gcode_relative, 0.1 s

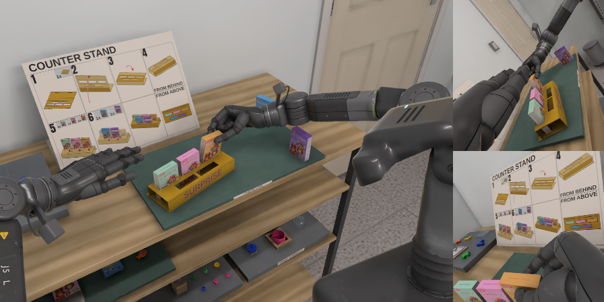R 667 73 110, -25 86 -44, 93 34 13, 5, tips 16 34 125, 15 62 125, 7 45 63, -10 43 56, -22 42 51. L 496 357 148, 23 -43 -87, -41 77 -48, 30, tips 55 -104 75, 27 -143 97, 4 -153 102, -17 -142 101, -40 -121 88. Base. Camera -110 377 697, 73 -32 -60, -40 -92 0

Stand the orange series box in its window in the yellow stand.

T1 G91 G1 X1.0 Y1.6 Z-2.4 A-1.2 B0.9 C0.1 S0.0
T2 G91 G1 X0.0 Y0.0 Z0.0 A0.0 B0.0 C0.0 S29.7
